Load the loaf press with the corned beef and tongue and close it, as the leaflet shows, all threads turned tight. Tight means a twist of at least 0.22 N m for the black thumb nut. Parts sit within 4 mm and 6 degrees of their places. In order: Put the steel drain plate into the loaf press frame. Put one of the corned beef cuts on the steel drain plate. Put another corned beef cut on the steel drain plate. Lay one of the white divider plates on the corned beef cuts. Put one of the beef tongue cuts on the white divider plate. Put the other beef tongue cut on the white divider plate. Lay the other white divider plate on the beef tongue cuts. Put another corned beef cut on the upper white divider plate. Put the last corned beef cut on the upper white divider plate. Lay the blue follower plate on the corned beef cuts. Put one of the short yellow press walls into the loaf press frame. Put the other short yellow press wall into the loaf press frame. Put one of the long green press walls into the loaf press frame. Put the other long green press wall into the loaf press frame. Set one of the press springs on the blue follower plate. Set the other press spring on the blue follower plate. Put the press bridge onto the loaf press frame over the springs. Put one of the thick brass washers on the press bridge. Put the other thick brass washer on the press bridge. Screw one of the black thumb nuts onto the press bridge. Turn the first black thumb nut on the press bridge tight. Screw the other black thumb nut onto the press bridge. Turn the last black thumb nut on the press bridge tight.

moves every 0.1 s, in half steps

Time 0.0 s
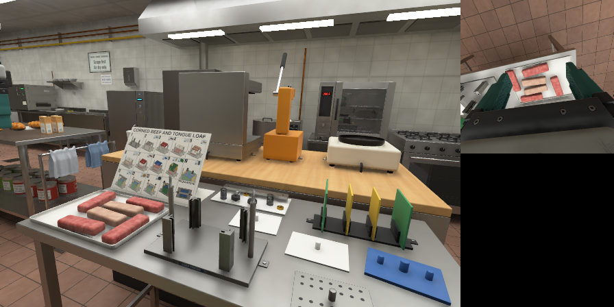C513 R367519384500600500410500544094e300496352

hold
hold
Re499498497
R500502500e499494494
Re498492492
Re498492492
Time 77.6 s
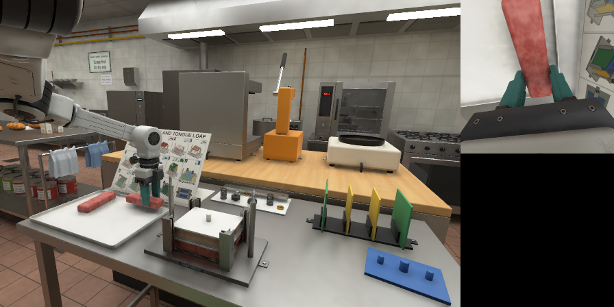C513 R435591447500600500540500592042e383501391

R520420487
R539418470
R561426455
R574444445e509470520
R581454442
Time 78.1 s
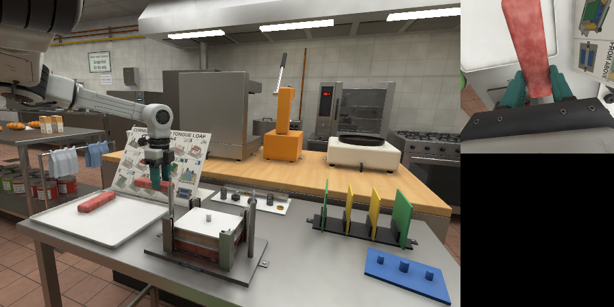C513 R448573437500600500540500592042e381492393

R584464436
R586472436
R588478434
R589480435e553506535
R589482435e560506537
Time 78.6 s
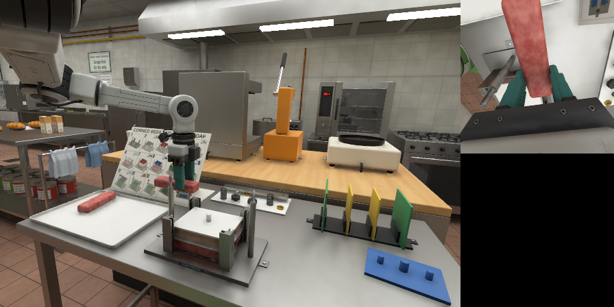C513 R472566420500600500539500592042e391492400

R588486434e567508536
R588488434e572510535
R588492434
R586498436
R579506441
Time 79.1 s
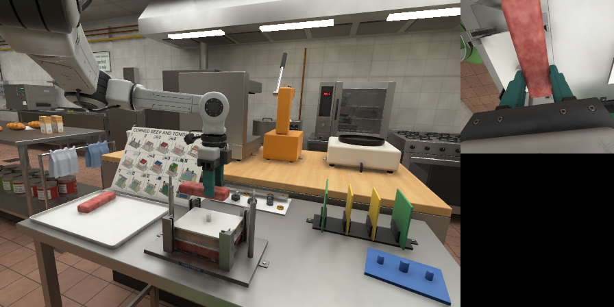C513 R495565402500600500540500592042e411496409

R556518459
R530526478
R510518492
hold
hold
R499502502
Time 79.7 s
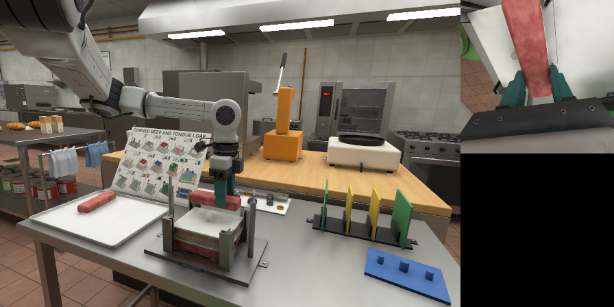C513 R500569398500600500540500592042e419500410

R499508502
R498512499
R498514499
R500520500
R500528500
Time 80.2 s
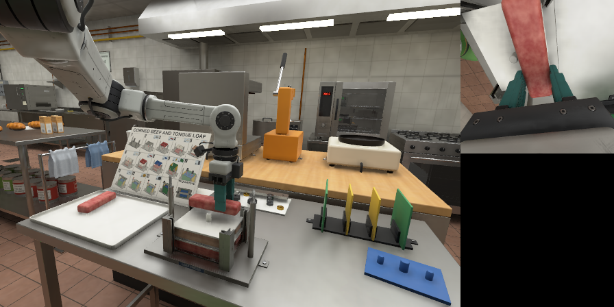C513 R500573398500600500540500592042e419502409

R500526500
R500518500
hold
Re502494504
hold
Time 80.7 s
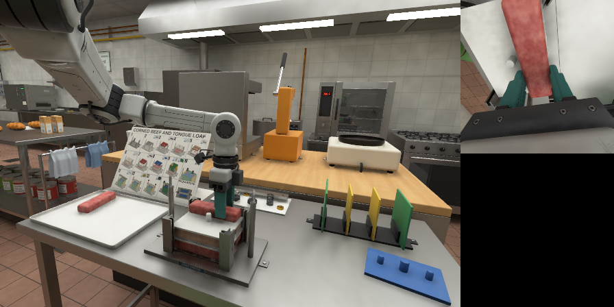C513 R500577398500600500540500592042e419504409

hold
R500500500500500500514
hold
hold
hold
hold
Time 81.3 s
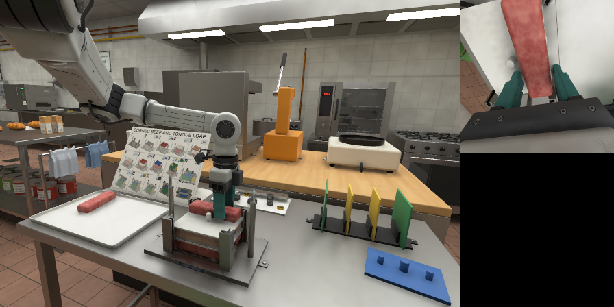C513 R500577398500600500540500592056e420504409

hold
R498496499
R498478499
R500454500500498500500
R496428502500490500500
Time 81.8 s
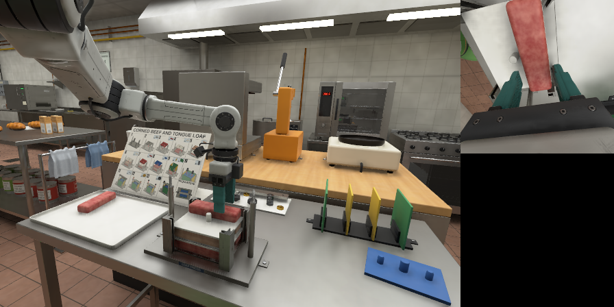C513 R500571398500600500538500592056e419502410

R488408504500478500500
R471404513500470500500e468454506
R451412522499466502500
R430432534499464502500
R415454539500464500500
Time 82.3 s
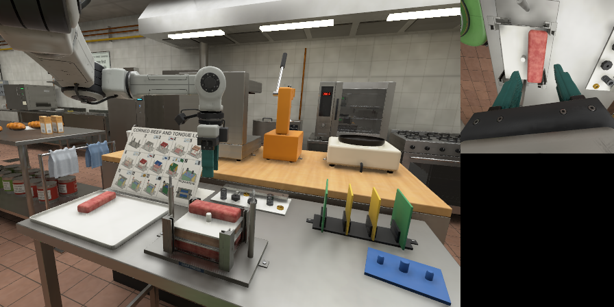C513 R488549404500600500510500599056e408491410

R406476543500464500500
R403492546500464500500e407488452
R402504548499466502500e414490449
R401512547499466502500e421498445
R402518545500464500500e429506440
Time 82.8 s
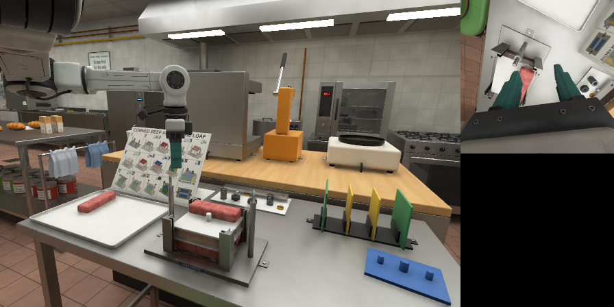C513 R462549416500600500478500598056e384489397

R404522545500464500500e435504441
R406526546500464500500
R406530546500464500500
R404532545502464501500
R406534543502464501500
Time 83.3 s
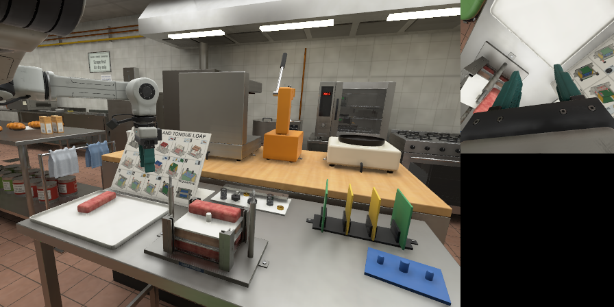C513 R437556428501600500447500585056e370492382

R407534544500466500500e477508465
R407534544499466502500
R406534546501464503500
R407536544502464501500
R407536544502464501500
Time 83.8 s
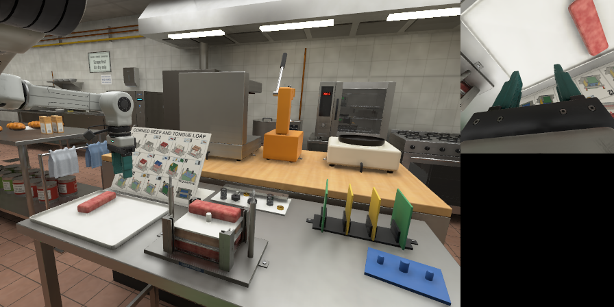C513 R412566440500600500423500563056e366496373

R410538543500464500500e499512490
R410540543500464500500e504512498
R410542543502466501500e508514502
R414544541502466501500e512516507
R421544536502468501500
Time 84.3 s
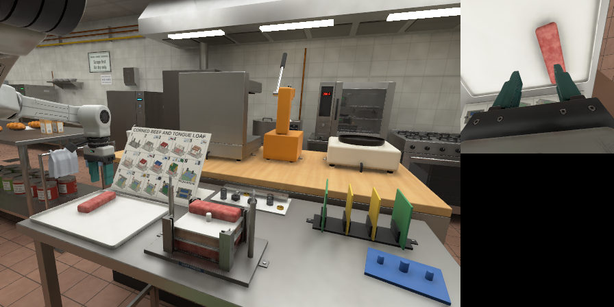C513 R388577451500600499406501535056e367499373

R444540526502474501500
R468530518502484501500
R485516509502492501500
hold
R502500501
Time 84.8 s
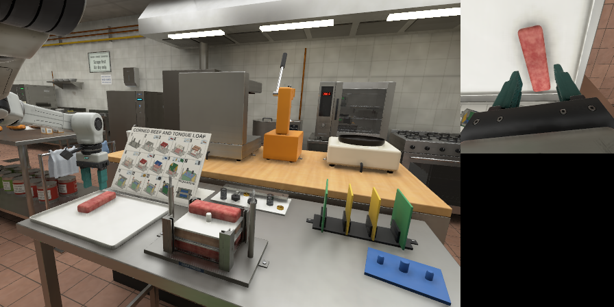C513 R382583455500600500403500525056e370503376

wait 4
R500498500
hold
hold
hold
R498516487
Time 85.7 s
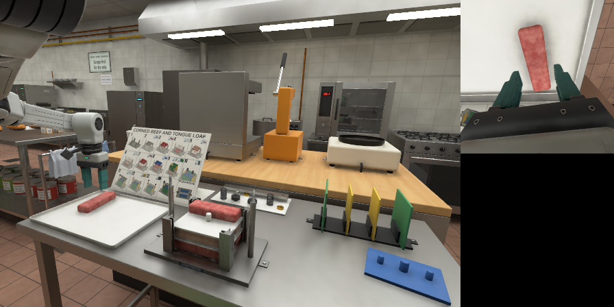C513 R382583455500600500403500525056e370503376

R495534474
R492546467
R493546470
R495544481
R500534493500500500460
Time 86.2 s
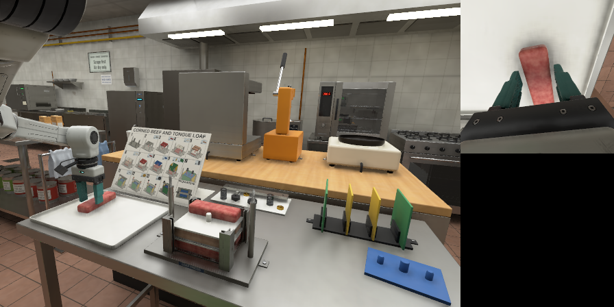C513 R380595448500600500403500525056e370509370

R500520500500500500460
R500508500500500500460
hold
hold
R500500500500500500460
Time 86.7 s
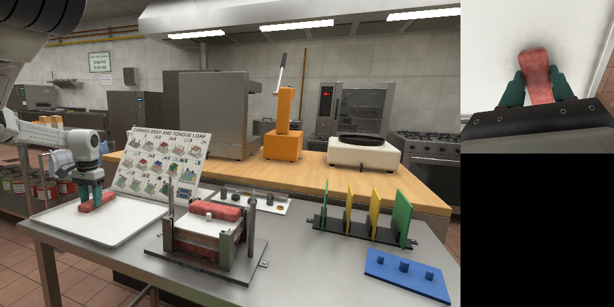C513 R380597448500600500403500525043e371510371

R500500500500500500490
R500500500500500500490e498494503
R500500500500500500490
R500500500500500500490
hold
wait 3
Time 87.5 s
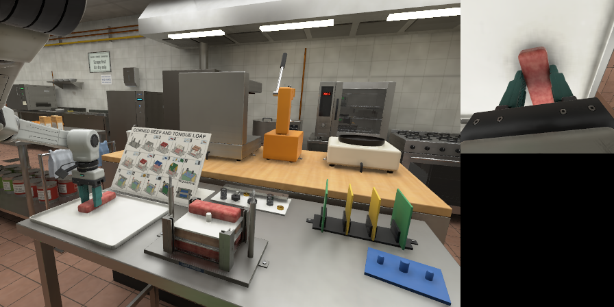C513 R380597448500600500403500525042e371509371

R500478500
R501454498500502500500
R507426497500512500500
R518412490500524500500
R536406480500534500500e467450485
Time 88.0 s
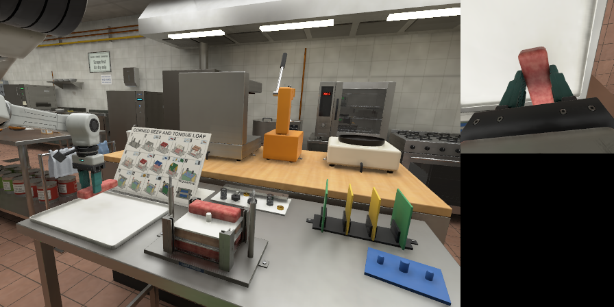C513 R383581447500600501407500536042e366503369

R553410467498538499500e469452481
R568418458498540499500e475460483
R578428454500538500500e481466486
R585438449500538500500e486472492
R589446447498540499500e491474499
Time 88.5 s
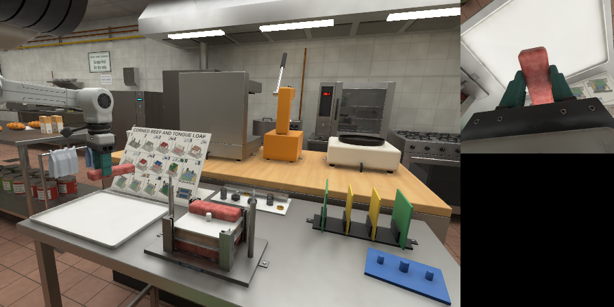C513 R402562435499600501425499566042e360493365

R590452445498540499500e496476507
R593456444498540499500e500482512
R597460442498540499500e506488520
R598464443499540497500e511488528
R597468442499538497500e517488537
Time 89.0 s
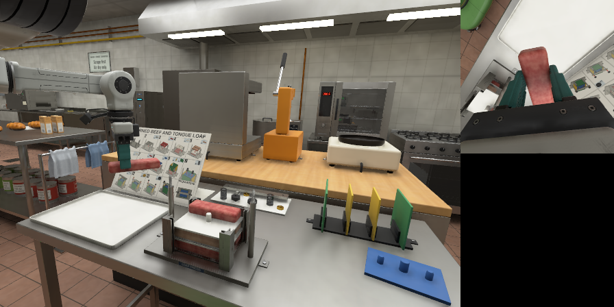C513 R427551420500600500454500589042e361488369

R597470442500538500500e522490544
R597472442500540500500e532490555
R597476442500540500500
R597482442498538499500
R599490441498538499500
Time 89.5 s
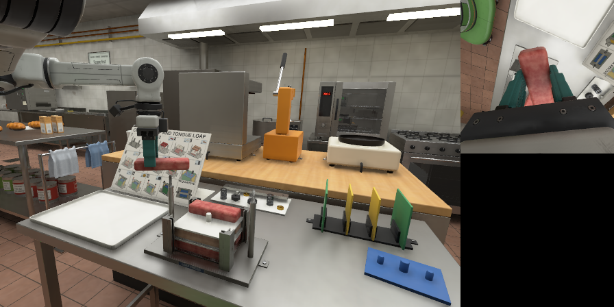C513 R452545405500600500488500599042e370487384

R598500440498538499500
R598512440501538498500
R591530443501540498500e586524562
R581552452500540500500e583532551
R562574463498538499500e567540529
